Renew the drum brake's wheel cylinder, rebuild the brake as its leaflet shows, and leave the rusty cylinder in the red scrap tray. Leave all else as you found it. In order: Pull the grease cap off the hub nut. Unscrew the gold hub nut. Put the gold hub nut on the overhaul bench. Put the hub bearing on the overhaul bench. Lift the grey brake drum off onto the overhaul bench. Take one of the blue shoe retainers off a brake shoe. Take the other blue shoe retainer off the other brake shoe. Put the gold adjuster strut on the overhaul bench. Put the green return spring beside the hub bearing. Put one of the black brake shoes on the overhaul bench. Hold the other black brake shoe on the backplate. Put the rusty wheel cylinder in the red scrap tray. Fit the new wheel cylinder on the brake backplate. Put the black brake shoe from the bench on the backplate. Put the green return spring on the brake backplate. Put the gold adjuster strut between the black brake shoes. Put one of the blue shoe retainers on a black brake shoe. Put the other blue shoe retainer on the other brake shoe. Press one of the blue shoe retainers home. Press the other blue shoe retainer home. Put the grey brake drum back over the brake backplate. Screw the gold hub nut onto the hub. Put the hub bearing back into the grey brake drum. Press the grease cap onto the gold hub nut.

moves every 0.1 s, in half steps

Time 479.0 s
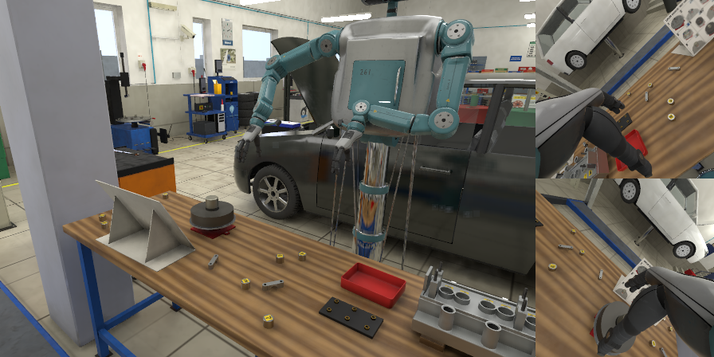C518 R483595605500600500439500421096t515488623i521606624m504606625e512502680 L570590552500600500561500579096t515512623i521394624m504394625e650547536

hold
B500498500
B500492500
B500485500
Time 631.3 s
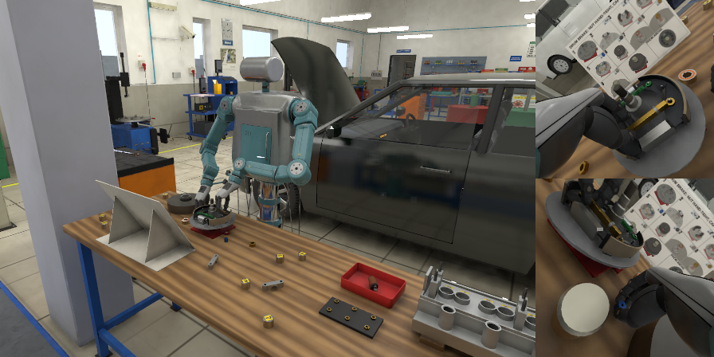C518 R420678644500600500456500410007t515536623i524558625m505557625e414616736 L450660608494600501559503581005t514465624i524445626m506444625e535610598

L500500500t500501500i500501500m500501500
Li500499500m500499500
R500498500 L500500500t500501500i500498500m500498500
R500490500 Lt500501500i500498500m500497500
R500478500 L500496500t500502500i500497500m500497500
R500460494 L500478498t500507500i499492500m500494500e497490488
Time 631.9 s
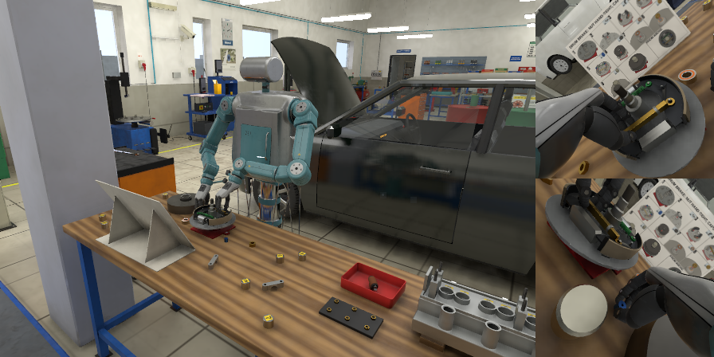C518 R420676644500600500456500410007t515536623i524558625m505557625e414616736 L450659608494600501559503581010t514467624i524442626m506441625e535610598

R503446488 L503458488500502500500t501502500i499496499m500498500
R505430474e481494473 L508456458500508498500t501506500i500493499m501494500
R508422460 L515470427500514496500t501506500i500493500m501493500
R513424443t501514495 L520496407500518496500t500505500
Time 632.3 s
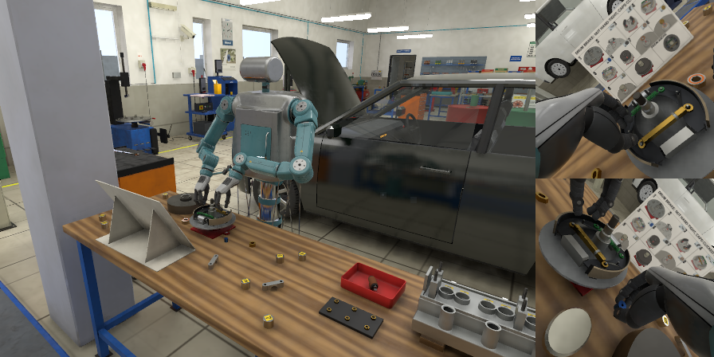C518 R421662639500600500456500410007t515536623i524558625m505557625e410615731 L451651599495600501563502578023t515473624i524435625m506435625e538605591

R515436429 L521522399498518496500i500496500
R516456421 L518544407498518496500
R516476423 L516556421498516496500
R513498439 L513556445500512498500e512490493
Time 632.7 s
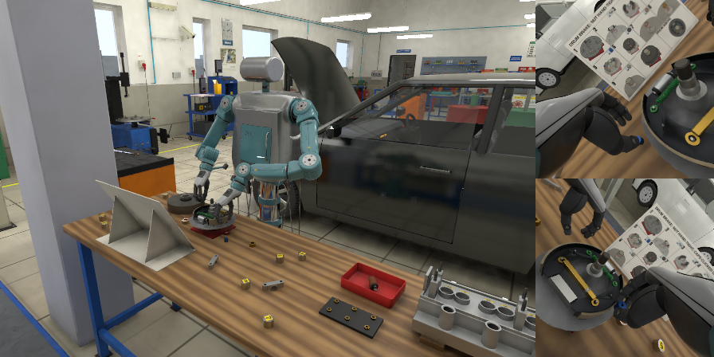C518 R424652623500600501456501410007t515536623i524558625m505557625e413617713 L455660580499600500573501569030t515476624i524431625m507431625e546599586

R510512458 L510548466500510498500
R505518480 L505536482
R500516492 L502524492500504500500
R500510498
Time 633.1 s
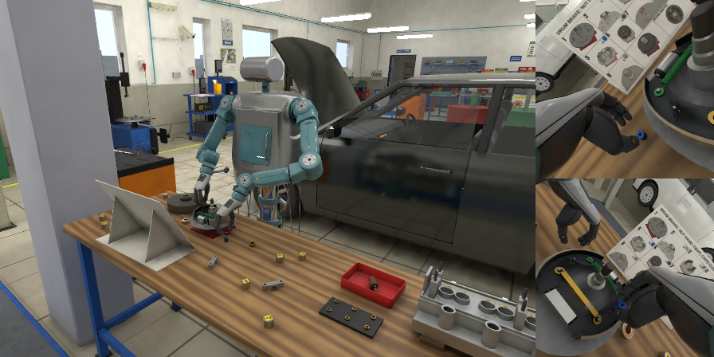C518 R425655617500600501456501410007t515536623i524558625m505557625e415618708 L456668575500600501576500565030t515476624i524431625m507431625e546599586

L500504498
hold
hold
hold
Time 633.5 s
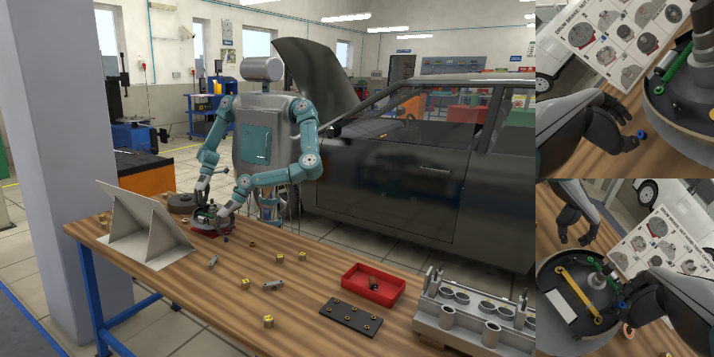C518 R425655617500600500456500410007t515536623i524558625m505557625e415618708 L456668575500600500577500564030t515476624i524431625m507431625e546599586

R500500500498500500500 L500516502498500500500
R498502500 L500532504
R498504500 L500540504
R498506500 L500538502t500496500i500502500m500503500
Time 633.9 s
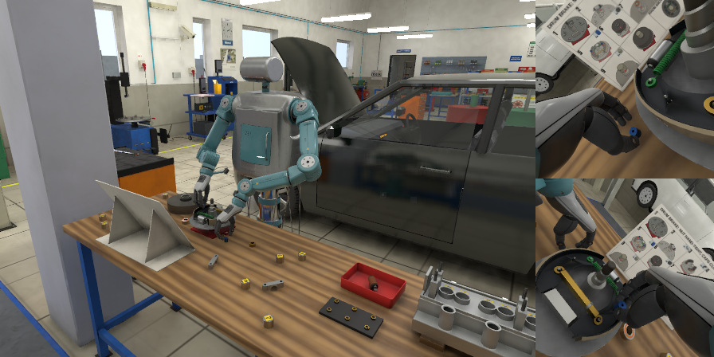C518 R425656617500600500456500410007t515536623i524558625m505557625e415618709 L456675575500600500577500564030t515476624i524431625m507431625e545602588

R498506500 L502530500t500491500i500508500m500509500
R498506500 L500518500t500488500i500511500m500512500
R502504500 Lt500497500i500504500m500502500
R504504502i497490496m501493497 L500502500t501494498i500502499m500503498
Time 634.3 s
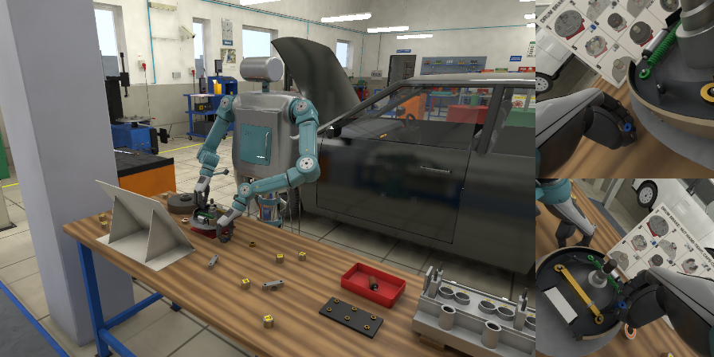C518 R425657617500600500456500410007t515536623i524558625m505557625e415618709 L456678575500600500577500564013t515467625i524439625m507439625e544603590

R502506500 Lt501488496i499505498m499505497
R500510500 Lt502481493i499509497m499510496
R500512500 Lt501484495
R502512500
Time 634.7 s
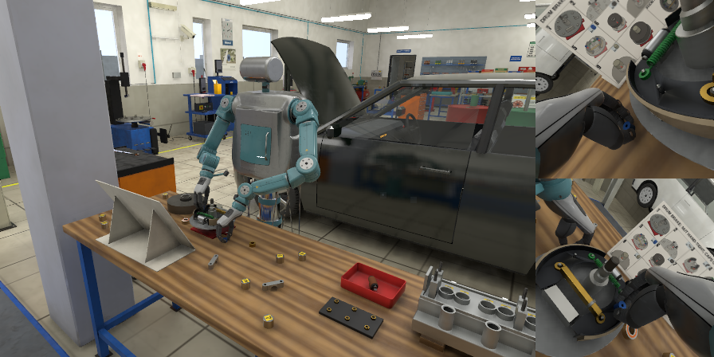C518 R425659617500600500456500410007t515536623i523558625m507558625e416618709 L456678575500600500577500564007t516462623i524440625m506442624e544603590

R502506500
Li498508498
hold
hold
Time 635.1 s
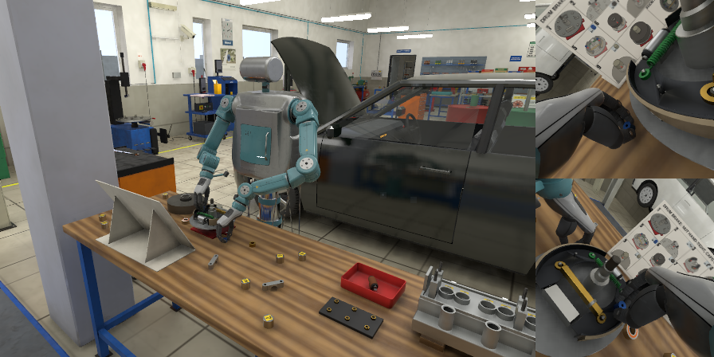C518 R425659617500600500456500410007t515536623i523558625m507558625e416618709 L456678575500600500577501564006t516462623i524440625m506441624e544603590

hold
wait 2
R502498500t500507498i499495498m500496498
Rt500501500i500499500m500499500
R502498500t500499500i500501500m500501500
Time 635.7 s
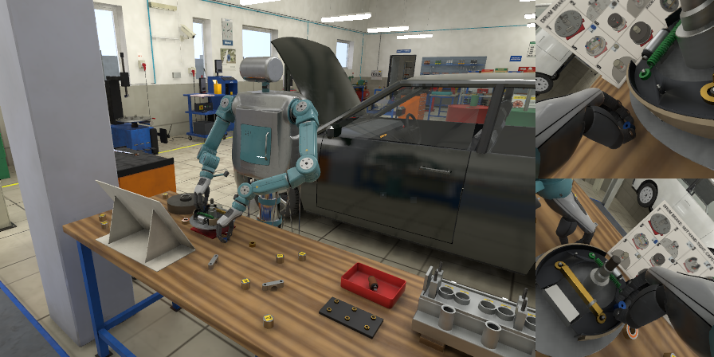C518 R425659617500600500456500410009t515535624i523559625m507558625e416618709 L456678575500600500577501564006t516462623i524440625m506441624e544603590

Rt500499500i500502500m500502500
Rt500498500i500502500m500502500
R500496500t500497500i500503500m500503500
R500486500t500493500i500507500m500509500
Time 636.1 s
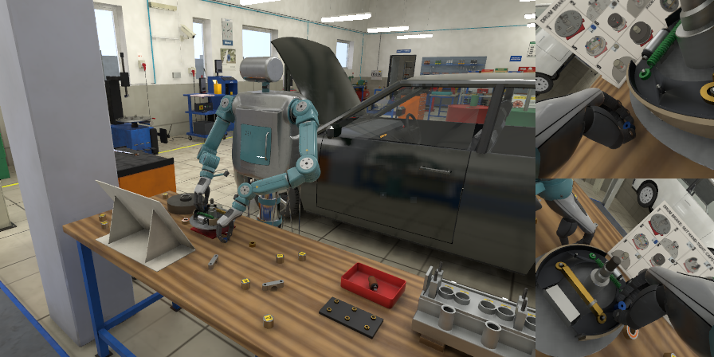C518 R425658617500600500456500410014t515533624i524562625m507561625e416618709 L457678575500600500577501564006t516462623i524440625m506441624e544603590

R498476498498500502500i500507500m500509499
R492474490492500506500i500504500m500506500
R487478481486500507500t500497500m500501500
R485490481484500507500
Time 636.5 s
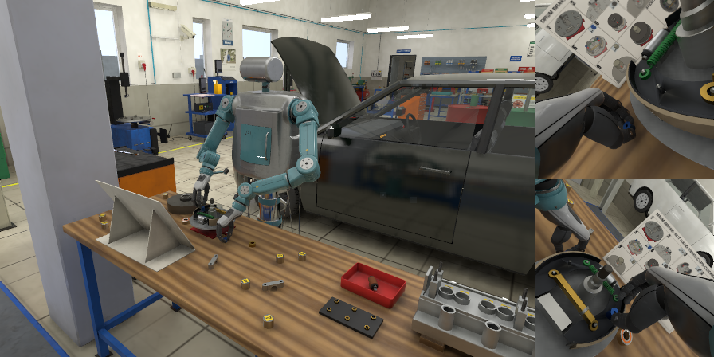C518 R424654614497600494457493410027t515527624i524568625m507569625e415618709 L457678575500600500577501564006t516462623i524440625m506441624e544603590

R489502483486500507500 Lt500487495i498509497
R494512492
R498518498496500502500e498500504
R500520500
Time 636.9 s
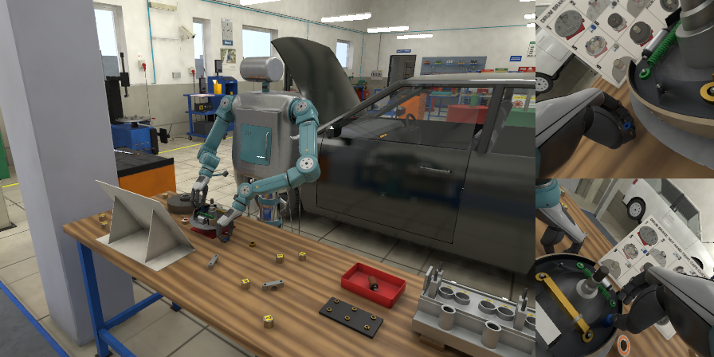C518 R422655612494599487457485411027t514526624i523567625m507568625e415618710 L457678575500600500577501564006t515462623i524440625m506441624e544603590

R500524502t501500501
R498524504
R496524508
R500524504t503498501 L498502498
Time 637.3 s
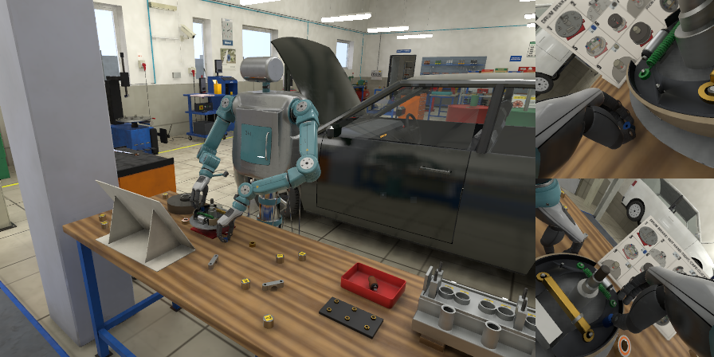C518 R422655612494599486457485411025t514528624i523567625m507568625e415618711 L457678575500600500577501564006t515462623i524440625m506441624e544603590

R502522500
R498522496t502496502
R494520494t503496502
R496508500t504496502
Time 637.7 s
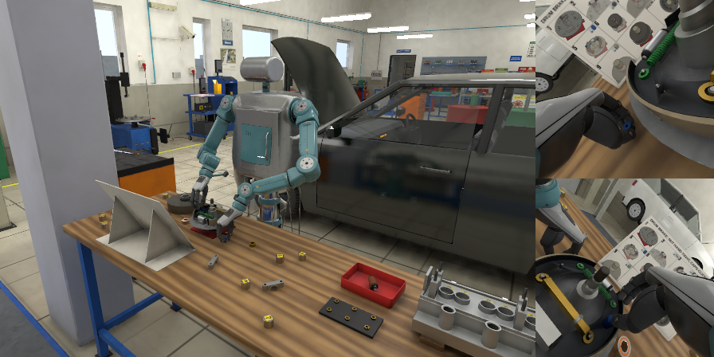C518 R422655611494599487457485411027t513525624i523567625m507568625e415618710 L457678575500600500577501564006t515462623i524440625m506441624e544603590

R498494504
R500478504t504498501
R502466502t502499500
R500476500t499501499
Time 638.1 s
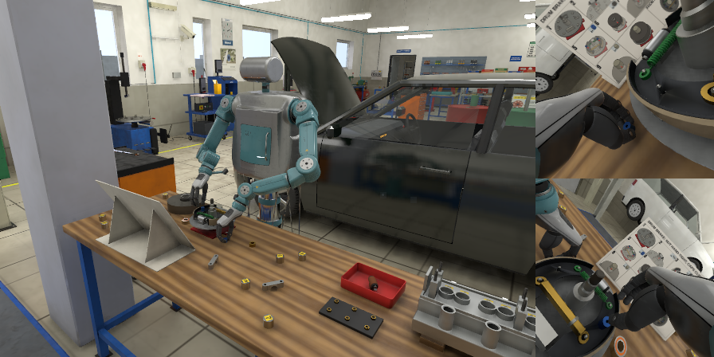C518 R422651612494599487457486411029t518524626i523567625m507568625e415618710 L457678575500600500577501564006t515463623i524441625m506442624e544603590

Rt498502499
hold
hold
hold
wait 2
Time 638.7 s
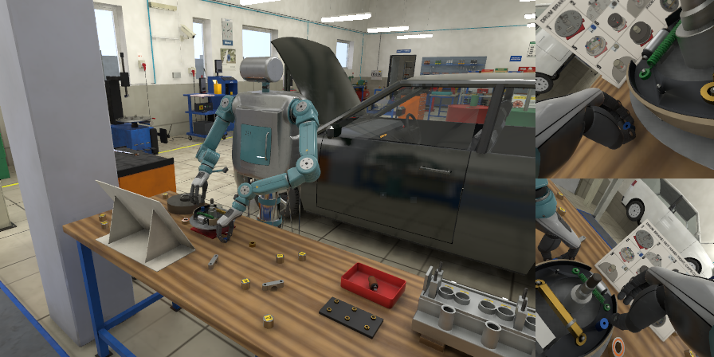C518 R422650612494599487457485411028t516525625i523567625m507568625e414618710 L456678575500600500577501564006t515463623i524441625m506442624e544603590

R496500504498502492500t499495500i500506500m500505500 L500488500t499487495i498509496m500506497
R490502510495504484500t499489500i500512500m500511500 L500472502
R481506515491504476500t499484500i500516500m500516500 L498450506e507480482
R477508517487506471500t500482500i500518500m500518500 L495432516e507474478
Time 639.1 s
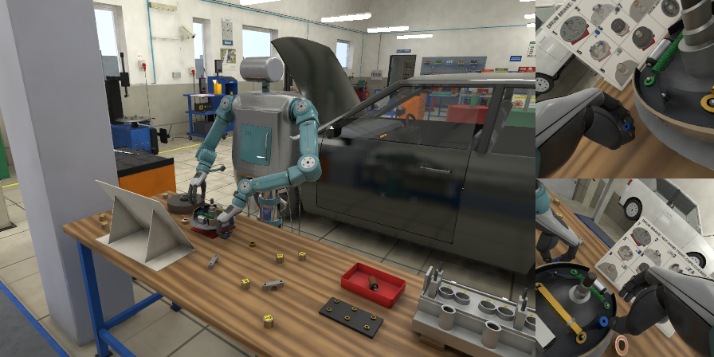C518 R420650613504599483454487412047t515516625i524578625m507578625e413617714 L456672576499600500577501564006t513463623i524442624m506441624e545601588

R475510519486508467500t500481500i500518500m500518500 L493416530
R475512521486508465500t500481499i500518500m500518500 L490410548
R475512521486508465500t500483498i500513500m500517500 L487420565500500498500t503486495i498507497m500507497
R475512519488508465500i500509499 L482440575
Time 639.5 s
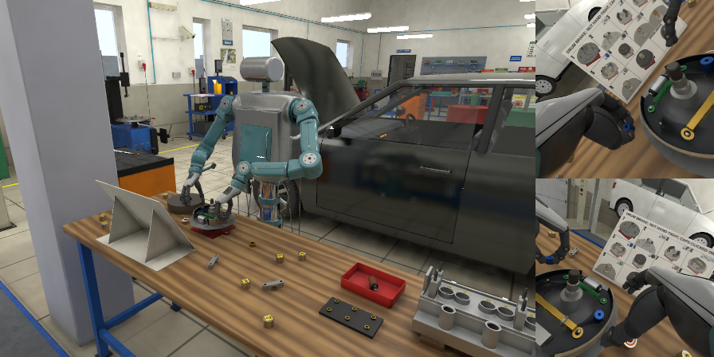C518 R416652617526592472446490417092t515494624i524601626m507600626e410616724 L454654585500600499577501564006t513463623i524442624m506441624e545598585

R475516519488508465500i500505499 L485478569
R475516519486508465500 L487510553
R479514517487506471500t500499500 L493522532
R485512513491506478500 L497520512e494504504
